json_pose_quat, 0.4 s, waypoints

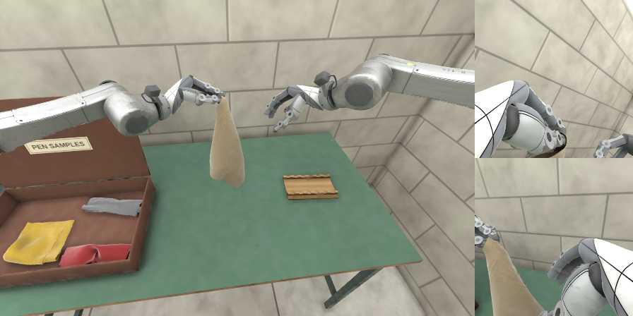R 622 -172 1184, 5 63 -78, 100 1 6, 49, tips 13 18 134, 25 84 135, 7 83 135, -11 43 71. L 673 -24 1233, 3 -94 -35, -95 7 -29, 0, tips 17 -44 135, 27 -55 136, 5 -50 135, -11 -46 60. Base. Camera 135 -11 1511, 72 -9 -69, -12 -99 0
{"right": {"position": [0.622, -0.172, 1.184], "rotation": [0.214, -0.657, -0.677, -0.255], "gripper": 0.049, "thumb": [0.013, 0.018, 0.134], "index": [0.025, 0.084, 0.135], "middle": [0.007, 0.083, 0.135], "ring": [-0.011, 0.043, 0.071]}, "left": {"position": [0.673, -0.024, 1.233], "rotation": [0.327, 0.494, -0.655, 0.469], "gripper": 0.000, "thumb": [0.017, -0.044, 0.135], "index": [0.027, -0.055, 0.136], "middle": [0.005, -0.050, 0.135], "ring": [-0.011, -0.046, 0.060]}, "base": [0.000, 0.000, 0.000]}

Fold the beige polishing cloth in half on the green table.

{"right": {"position": [0.618, -0.174, 1.131], "rotation": [0.257, -0.650, -0.660, -0.274], "thumb": [0.013, 0.017, 0.134], "index": [0.026, 0.083, 0.136]}, "left": {"position": [0.659, -0.005, 1.239], "rotation": [0.316, 0.586, -0.648, 0.370], "thumb": [0.020, -0.066, 0.125], "index": [0.023, -0.043, 0.131], "middle": [0.005, -0.042, 0.130]}}
